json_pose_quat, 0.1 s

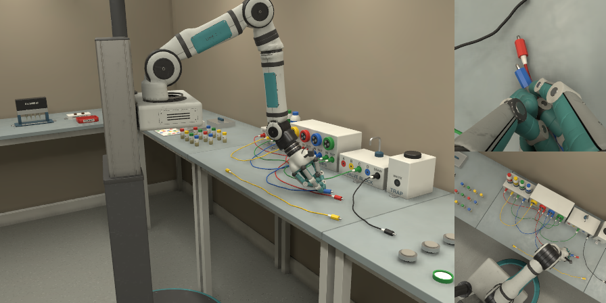R 561 -156 27, 43 -48 -77, -52 56 -64, 20, tips 0 30 94, 9 -1 148, -4 -9 131, 7 -12 112, -9 -3 148. Base. Camera -125 -1477 578, 25 93 -27, 96 -27 -3
{"arm": {"position": [0.561, -0.156, 0.027], "rotation": [0.122, -0.341, 0.876, -0.319], "gripper": 0.020, "thumb": [0.000, 0.030, 0.094], "index": [0.009, -0.001, 0.148], "middle": [-0.004, -0.009, 0.131], "ring": [0.007, -0.012, 0.112], "little": [-0.009, -0.003, 0.148]}, "base": [0.000, 0.000, 0.000]}

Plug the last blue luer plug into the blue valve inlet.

{"arm": {"position": [0.560, -0.156, 0.026], "rotation": [0.120, -0.335, 0.878, -0.320], "gripper": 0.023, "thumb": [0.000, 0.028, 0.099], "index": [0.006, -0.001, 0.147], "middle": [-0.007, -0.011, 0.126], "ring": [0.011, -0.014, 0.106], "little": [-0.005, -0.003, 0.146]}}
